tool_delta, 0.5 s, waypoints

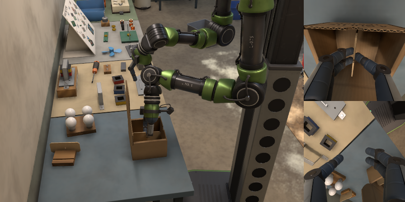R -49 755 1240, -3 100 -1, 86 2 -52, 48, tips 0 -33 146, 12 32 146, -12 32 146. L -19 846 993, -11 99 9, 8 10 -99, 0, tips 0 8 145, 12 -8 146, -12 -8 146. Base. Camera 1734, 0 57 82, 100 1 0

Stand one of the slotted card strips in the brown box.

R500501500t500499500i500500500m500500500 L501501508499499493500t500491496i500507498m500507497 B500501500
